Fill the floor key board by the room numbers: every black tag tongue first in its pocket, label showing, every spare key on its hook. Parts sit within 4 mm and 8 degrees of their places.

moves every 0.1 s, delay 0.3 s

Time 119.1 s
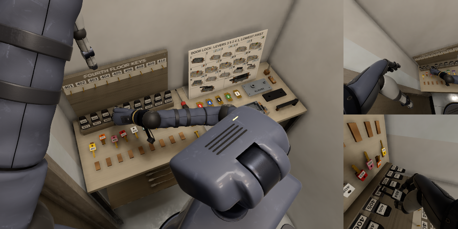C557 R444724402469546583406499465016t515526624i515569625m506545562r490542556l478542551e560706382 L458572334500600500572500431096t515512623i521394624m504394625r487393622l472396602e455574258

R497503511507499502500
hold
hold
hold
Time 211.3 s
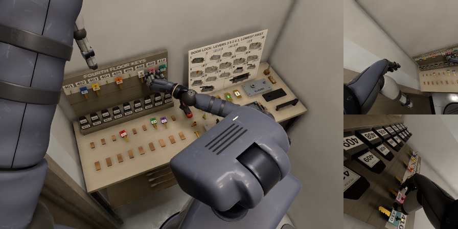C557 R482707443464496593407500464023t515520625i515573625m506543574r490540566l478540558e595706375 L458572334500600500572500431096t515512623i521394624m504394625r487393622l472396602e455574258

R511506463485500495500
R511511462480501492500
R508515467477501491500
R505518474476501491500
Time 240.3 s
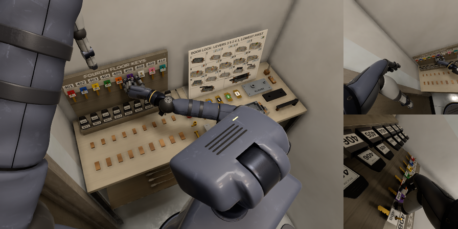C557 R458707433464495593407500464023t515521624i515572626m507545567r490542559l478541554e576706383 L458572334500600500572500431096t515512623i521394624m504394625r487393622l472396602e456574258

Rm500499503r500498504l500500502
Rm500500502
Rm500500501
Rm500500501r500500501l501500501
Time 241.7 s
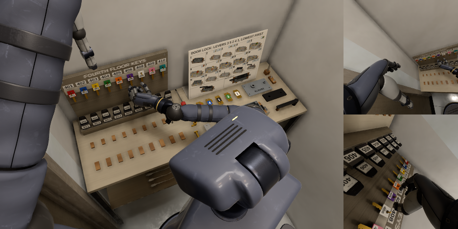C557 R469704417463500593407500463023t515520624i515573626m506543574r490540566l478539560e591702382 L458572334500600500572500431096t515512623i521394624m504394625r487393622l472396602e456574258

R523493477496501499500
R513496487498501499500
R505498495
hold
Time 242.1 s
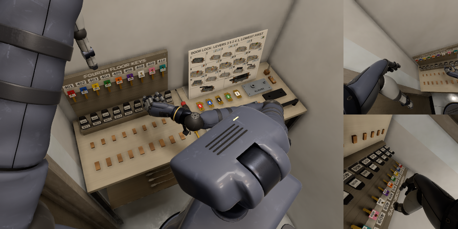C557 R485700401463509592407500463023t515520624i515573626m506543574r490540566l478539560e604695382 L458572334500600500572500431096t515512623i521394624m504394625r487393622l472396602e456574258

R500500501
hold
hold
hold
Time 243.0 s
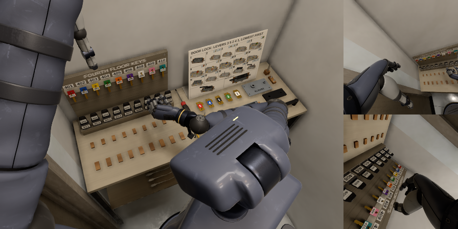C557 R485700400464510593407500463023t515520624i515573626m506543574r490540566l478539560e602696382 L458572334500600500572500431096t515512623i521394624m504394625r487393622l472396602e456574258

R448511528505499502500
R447511529505499502500
R450510528505500502500e452510498
R461507525e462504500
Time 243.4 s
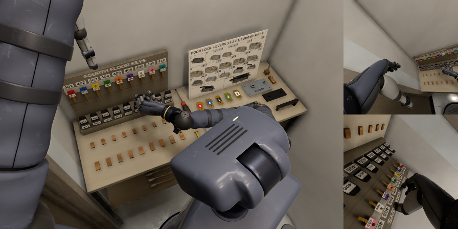C557 R468703410464503593407500464023t515520624i515573626m506543574r490540566l478539560e584705381 L458572334500600500572500431096t515512623i521394624m504394625r487393622l472396602e456574258

R475504521502499501500
R488502513
R497501505
hold
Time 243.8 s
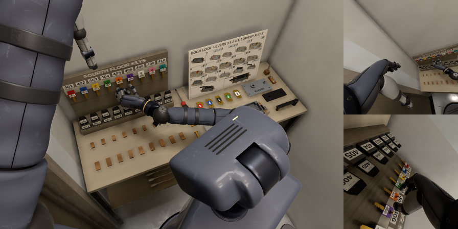C557 R449706422464497593407500464023t515520624i515573626m506543574r490540566l478539560e568708381 L457572334500600500572500431096t515512623i521394624m504394625r487393622l472396602e456574258

R501499500
hold
hold
R498500505
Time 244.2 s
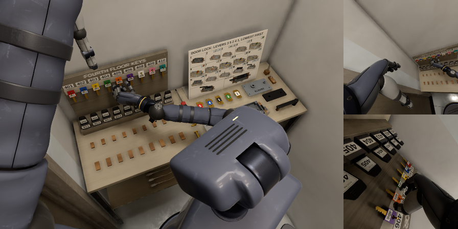C557 R447707425463496593407499463023t515520624i515573626m506543574r490540566l478539560e567708381 L458572334500600500572500431096t515512623i521394624m504394625r487393622l472396602e456574258

R497500509
R496500510
R496501508500500499500
hold
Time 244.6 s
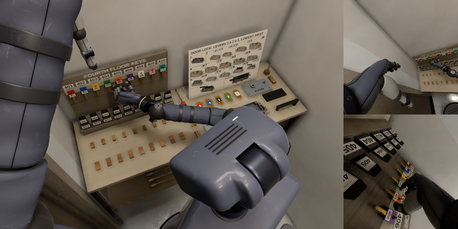C557 R447707426464496593407500463023t515520624i515573626m506543574r490540566l478539560e566708381 L458572334500600500572500431096t515512623i521394624m504394625r487393622l472396602e456574258

hold
R501500500
hold
hold
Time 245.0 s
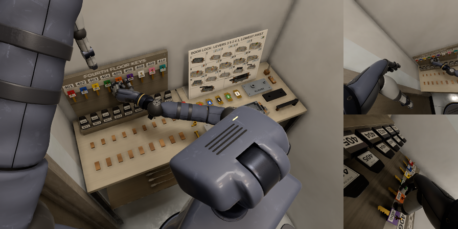C557 R446707429463496593407500463023t515520624i515573626m506543574r490540566l478539560e565707382 L458572334500600500572500431096t515512623i521394624m504394625r487393622l472396602e456574258

hold
Rt500505500i500494500
hold
Rt500505500i500494500
Rt500505500i500494500
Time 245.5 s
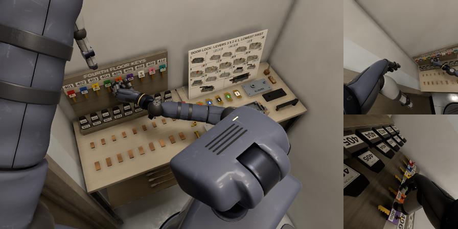C557 R446707429463496593407500463023t515520624i515573626m506543574r490540566l478539560e565707382 L458572334500600500572500431096t515512623i521394624m504394625r487393622l472396602e456574258

Rt500504500i500494500
Rt500501500i500498500
Rt501504499i501495498m500500499r500500499l501501499
Rt501508498i501492498m500500497r500500497l501500497
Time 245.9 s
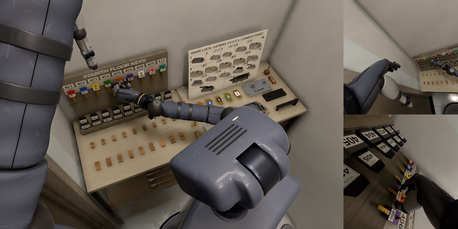C557 R446707429463496593407500463014t515526625i515567626m506543574r490540566l478539560e565707382 L458572334500600500572500431096t515512623i521394624m504394625r487393622l472396602e456574258

hold
Rt501509498i501492498m500500497r500500497l501500497
Rm500500497r500500497l501500497
Rm500500497
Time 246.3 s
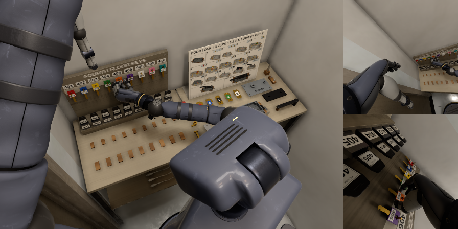C557 R446707429463496593407500463013t515526624i515565626m506544572r490540564l479539558e565707382 L458572334500600500572500431096t515512623i521394624m504394625r487393622l472396602e456574258

Rm500500497r500500497l500500498
R500499499500499500500
R501498498500498501500m500500497r500501498l500501499
R501499499500498501500
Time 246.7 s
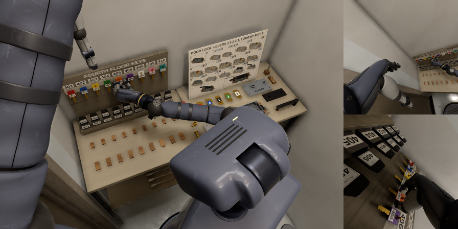C557 R446707429463496593407500463013t515527624i515565626m507544569r490540561l479539555e565707382 L458572334500600500572500431096t515512623i521394624m504394625r487393622l472396602e456574258

R500500500
R499500502t500508498m500501498r500501499l500501499
R499501501
hold
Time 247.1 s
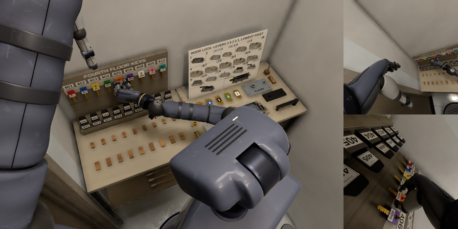C557 R446707428461496592408500461013t515527624i515565626m507544566r490540559l479540553e566707382 L458572334500600500572500431096t515512623i521394624m504394625r487393622l472396602e456574258

Rr500501499
hold
hold
Rt500504499i500496499
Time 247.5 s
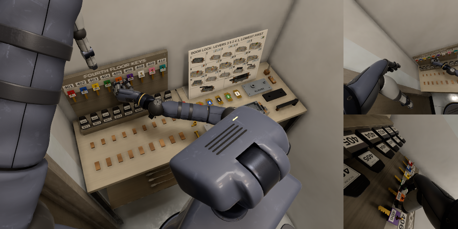C557 R446707429461496592408500461013t515527624i515565625m507545564r490541558l478541553e565708382 L458572334500600500572500431096t515512623i521394624m504394625r487393622l472396602e456574258

Rt501500500i500499500r500499500
Rt500498500i500502500
R500500500t500497500i500503500
Rt500496500i500504500
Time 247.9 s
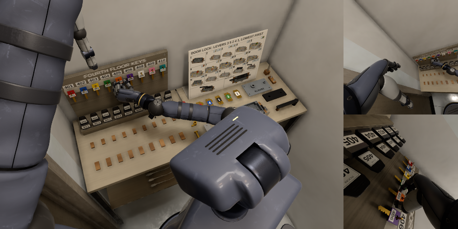C557 R446707429461496592408500461014t515526624i515565626m507545564r490542558l478541552e565708382 L458572334500600500572500431096t515512623i521394624m504394625r487393622l472396602e456574258

Rt500495500i500506500m500499503r500500502l500500502
Rt500497500m500499506r500500504l500500503
Rm500499507l500499503
Rm500500506l500500503
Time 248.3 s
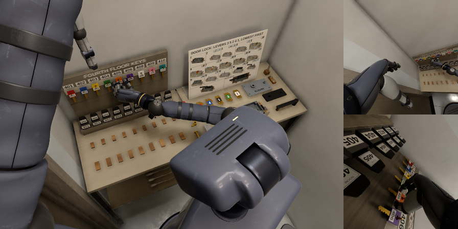C557 R446707429461496592408500461019t515523624i515569626m507545564r490541558l478541552e565708382 L458572334500600500572500431096t515512623i521394624m504394625r487393622l472396602e456574258

Rm500500504r500500502l500500502
Rl500500502
Rm500500502r500500502
Rr500500502l500500501
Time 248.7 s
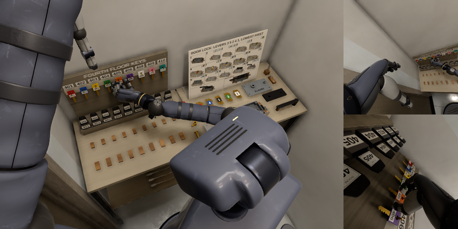C557 R446707429461496592408500461023t515520624i515573626m507543572r490541562l478540556e565708382 L458572334500600500572500431096t515512623i521394624m504394625r487393622l472396602e456574258

hold
Rr500500502l501500501
R502500495l501499502
R506499485
R515497475499500499500
R524494466497500499500
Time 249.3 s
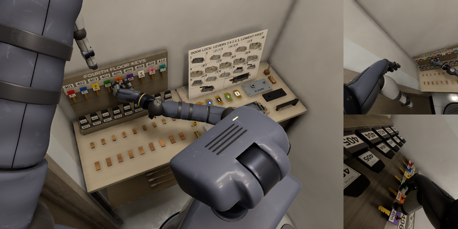C557 R446707429461496592408500461023t515520624i515573626m507543574r490541565l478540558e566708381 L458572334500600500572500431096t515512623i521394624m504394625r487393622l472396602e456574258

R533490461496501498500
R540488459495501498500
R542487459494501498500e534491502
R540488461494501497500e530491501
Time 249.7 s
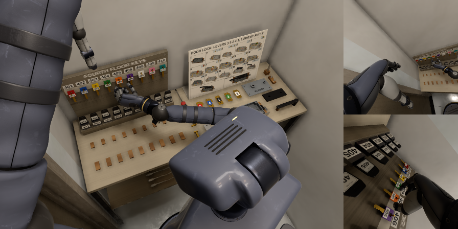C557 R453705417461499592408500461023t515520624i515573626m507543574r490541566l479539560e575707381 L458572334500600500572500431096t515512623i521394624m504394625r487393622l472396602e456574258

R533490467496502497500e523494499
R524493477497502498500
R513496487
R505498495
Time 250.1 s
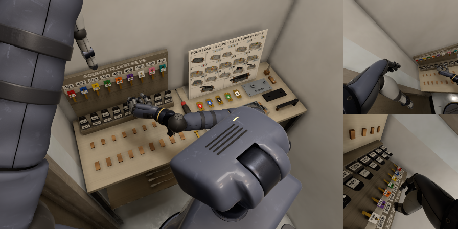C557 R470701399462508592407500462023t515520624i515573626m507543574r490541566l479539560e588704381 L458572334500600500572500431096t515512623i521394624m504394625r487393622l472396602e456574258

hold
hold
hold
hold
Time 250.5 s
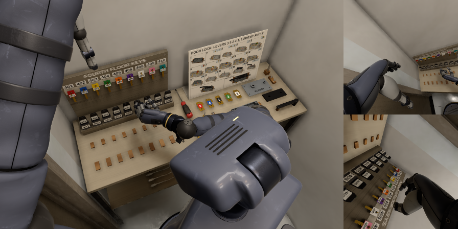C557 R475699394464510593407500464023t515520624i515573626m507543574r490541566l479539560e590703381 L458572334500600500572500431096t515512623i521394624m504394625r487393622l472396602e455574257

R500500500
hold
hold
hold
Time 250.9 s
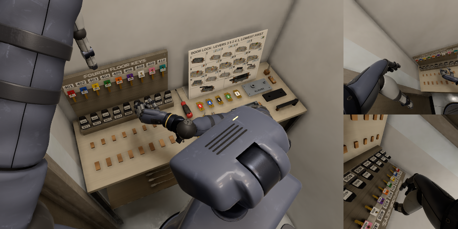C557 R475699395464510593407500464023t515520624i515573626m507543574r490541566l479539560e590703381 L458572334500600500572500431096t515512623i521394624m504394625r487393622l472396602e455574257

hold
hold
hold
hold
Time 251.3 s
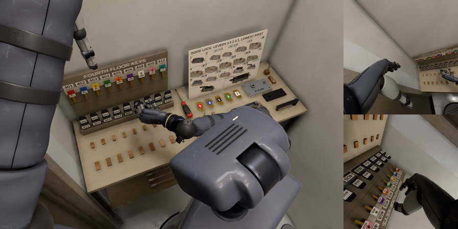C557 R475699395464510593407500464023t515520624i515573626m507543574r490541566l479539560e590703381 L458572334500600500572500431096t515512623i521394624m504394625r487393622l472396602e455574258

done
